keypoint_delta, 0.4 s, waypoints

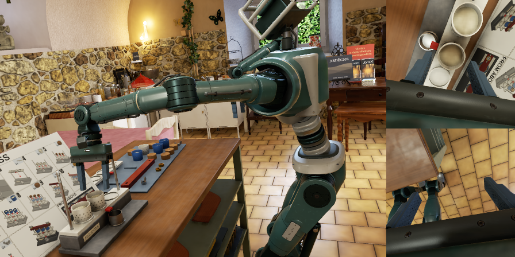R 193 359 1608, 0 100 0, 44 0 90, 110. L -339 353 860, -4 97 -23, -99 -1 15, 63. Base. Camera 1341, -3 25 97, 99 13 0

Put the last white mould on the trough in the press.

R500500500 L523424595516507507512506575 B500500500
